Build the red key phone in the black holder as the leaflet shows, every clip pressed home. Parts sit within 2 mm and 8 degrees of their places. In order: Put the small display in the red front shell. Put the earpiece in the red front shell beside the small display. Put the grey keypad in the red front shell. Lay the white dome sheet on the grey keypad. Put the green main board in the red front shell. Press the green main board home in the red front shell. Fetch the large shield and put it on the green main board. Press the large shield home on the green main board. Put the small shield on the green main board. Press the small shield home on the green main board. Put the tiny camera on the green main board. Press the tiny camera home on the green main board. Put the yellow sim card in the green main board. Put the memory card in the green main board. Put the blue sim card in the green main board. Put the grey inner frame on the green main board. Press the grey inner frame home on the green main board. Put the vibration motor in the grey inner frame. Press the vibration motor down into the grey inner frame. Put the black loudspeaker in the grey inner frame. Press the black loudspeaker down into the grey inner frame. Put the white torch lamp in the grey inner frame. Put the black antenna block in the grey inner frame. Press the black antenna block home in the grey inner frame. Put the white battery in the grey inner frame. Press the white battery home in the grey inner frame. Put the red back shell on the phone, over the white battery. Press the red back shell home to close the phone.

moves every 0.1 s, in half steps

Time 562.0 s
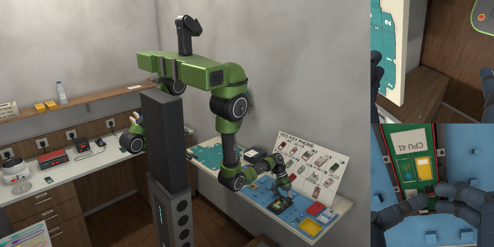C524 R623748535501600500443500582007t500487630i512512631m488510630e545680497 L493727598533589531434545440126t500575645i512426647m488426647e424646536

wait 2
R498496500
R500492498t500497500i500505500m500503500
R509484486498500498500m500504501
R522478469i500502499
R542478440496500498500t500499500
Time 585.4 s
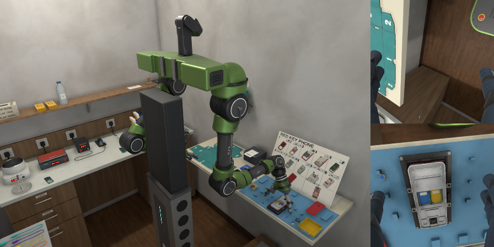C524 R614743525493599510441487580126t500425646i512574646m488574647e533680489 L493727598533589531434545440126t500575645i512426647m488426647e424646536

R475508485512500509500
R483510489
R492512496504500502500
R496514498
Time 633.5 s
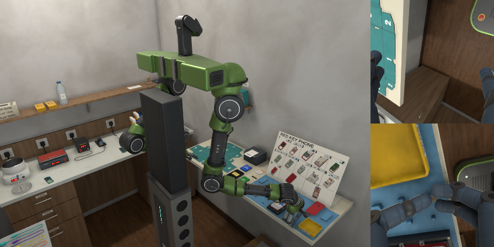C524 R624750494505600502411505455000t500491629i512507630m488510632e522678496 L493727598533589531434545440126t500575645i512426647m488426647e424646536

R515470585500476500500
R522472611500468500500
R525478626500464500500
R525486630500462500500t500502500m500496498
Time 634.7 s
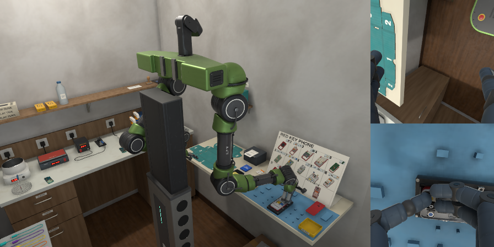C524 R631746530503600504432505427000t500491630i512506630m488509631e535680492 L493727598533589531434545440126t500575645i512426647m488426647e424646536

hold
hold
hold
R498500500500504500500
R498502500500506500500
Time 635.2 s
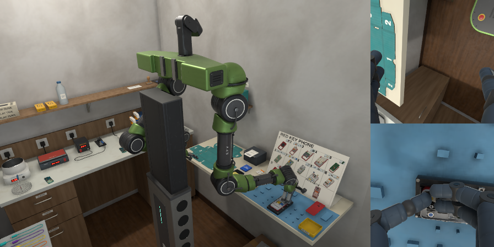C524 R631747530503600504432505426000t500491630i512506630m488509631e535680492 L493727598533589531434545440126t500575645i512426647m488426647e424646536

hold
R498504500
hold
Rm500497499
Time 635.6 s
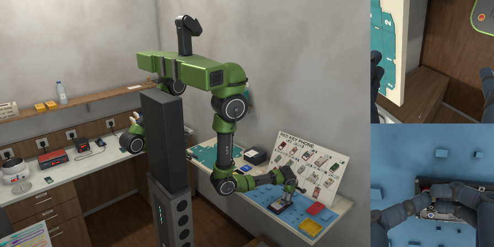C524 R631747530504600504431505428000t500491630i512506630m488509631e535680492 L493727598533589531434545440126t500575645i512426647m488426647e424646536

Rt500501500m500499500
Rt500499500i500501500m500501500
Rt500498500i500503500m500503500
Rt500496500i500504500m500504500
Rt500496500
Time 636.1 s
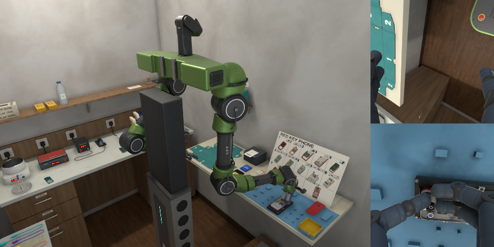C524 R631747530504600504431505428001t500490630i512507630m488510631e535680492 L493727598533589531434545440126t500575645i512426647m488426647e424646536

Rm500504501
Rt500497501
Rt500499500i500501500m500503501
Rm500503501
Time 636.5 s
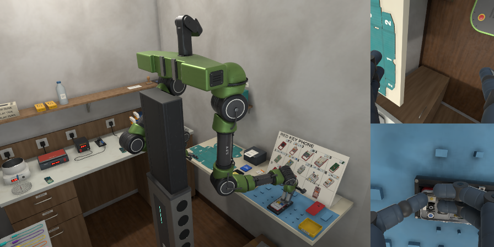C524 R631747530503600504431505428008t500486630i512510630m488513631e535680492 L493727598533589531434545440126t500575645i512426647m488426647e424646536

hold
Rm500503502
hold
hold
R500496500
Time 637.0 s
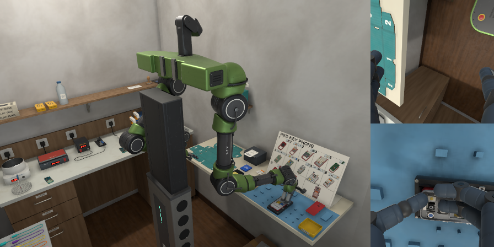C524 R631747530503600504431505428009t500486630i512510630m488514631e535680492 L493727598533589531434545440126t500575645i512426647m488426647e424646536

R500492498
R496480498
R492470494498500502500m500501501
R481460487496500504500i500501500m500498499
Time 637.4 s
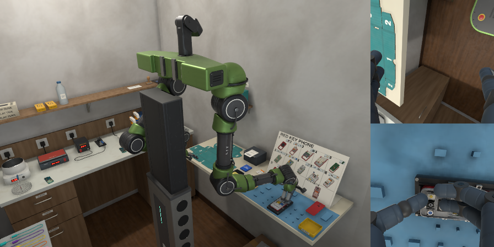C524 R630745530503600504431505428010t500486630i512510630m488516633e534680492 L493727598533589531434545440126t500575645i512426647m488426647e424646536

R469458480494500506500t500501500m500497499
R463466476494500508500i500501501m500497498
R465478478494500508500
R473494482
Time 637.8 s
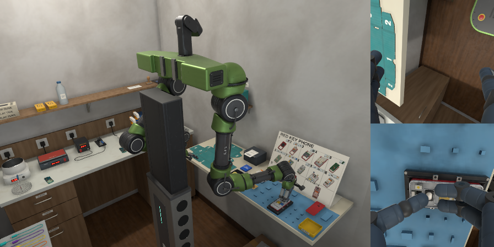C524 R626740527500600501431500428008t500487630i512511630m488513631e530679491 L493727598533589531434545440126t500575645i512426647m488426647e424646536

R481502487496500504500m500499500
R488506493m500499500
hold
R498502500
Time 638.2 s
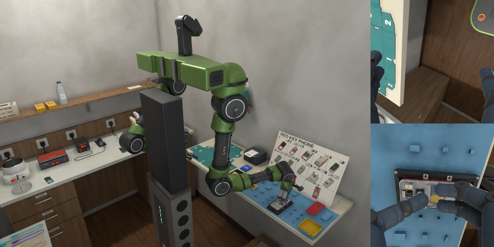C524 R623740525499600499431498428008t500487630i512512631m488512631e529679490 L493727598533589531434545440126t500575645i512426647m488426647e424646536

hold
hold
Rt500497502i500503502m500502502
Rt500484512i500515512m500515512
Rt500462518i500538518m500538518
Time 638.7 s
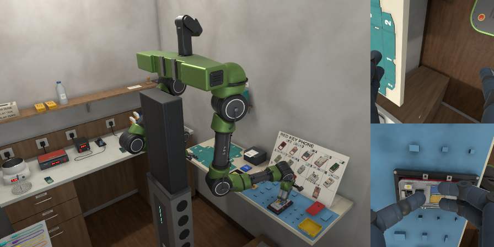C524 R623740525499600499431498428023t500479637i512519638m488519638e529679490 L493727598533589531434545440126t500575645i512426647m488426647e424646536

Rt500447514i500551514m500551514
Rt500454505i500547505m500547505
hold
Rt500487497i500514497m500514497
